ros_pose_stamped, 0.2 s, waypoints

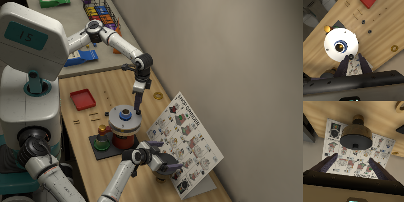R 603 -155 173, 78 34 -53, -39 92 1, 128. L 501 107 240, -1 0 -100, 42 91 0, 40. Base. Camera 171 -1042 1434, 23 68 -70, 97 -21 12
right_pose: {position: {x: 0.6034, y: -0.1551, z: 0.1735}, orientation: {x: -0.174, y: 0.857, z: 0.102, w: 0.475}}
right_gripper: {position: 0.1280}
left_pose: {position: {x: 0.5013, y: 0.1068, z: 0.2403}, orientation: {x: -0.213, y: -0.977, z: -0.002, w: 0.004}}
left_gripper: {position: 0.0396}
base: {forward: 0.0000, left: 0.0000, turn_left: 0.000}

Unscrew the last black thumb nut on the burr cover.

right_pose: {position: {x: 0.6033, y: -0.1553, z: 0.1738}, orientation: {x: -0.174, y: 0.857, z: 0.102, w: 0.475}}
left_pose: {position: {x: 0.5046, y: 0.0925, z: 0.2387}, orientation: {x: -0.280, y: -0.960, z: 0.000, w: 0.000}}
base: {forward: -0.0001, left: 0.0000, turn_left: 0.000}
